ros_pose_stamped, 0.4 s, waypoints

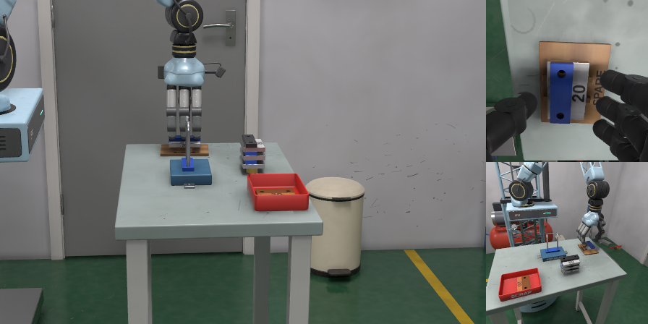R 506 329 65, 0 0 -100, -9 -100 0, 62, tips 0 -44 176, 30 42 178, 0 42 178, -30 42 178. Camera 361 -1657 533, 14 95 -27, 99 -14 1
pose: {position: {x: 0.5064, y: 0.3291, z: 0.0654}, orientation: {x: 0.999, y: -0.045, z: 0.000, w: 0.001}}
gripper: {position: 0.0624}
thumb: {thumb_x: 0.0000, thumb_y: -0.0439, thumb_z: 0.1761}
index: {index_x: 0.0303, index_y: 0.0423, index_z: 0.1782}
middle: {middle_x: 0.0000, middle_y: 0.0419, middle_z: 0.1784}
ring: {ring_x: -0.0303, ring_y: 0.0421, ring_z: 0.1783}

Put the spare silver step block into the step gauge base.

pose: {position: {x: 0.5056, y: 0.3292, z: 0.0342}, orientation: {x: 0.999, y: -0.045, z: 0.001, w: 0.000}}
gripper: {position: 0.0658}
thumb: {thumb_x: 0.0000, thumb_y: -0.0455, thumb_z: 0.1761}
index: {index_x: 0.0303, index_y: 0.0435, index_z: 0.1782}
middle: {middle_x: 0.0000, middle_y: 0.0429, middle_z: 0.1785}
ring: {ring_x: -0.0303, ring_y: 0.0433, ring_z: 0.1784}
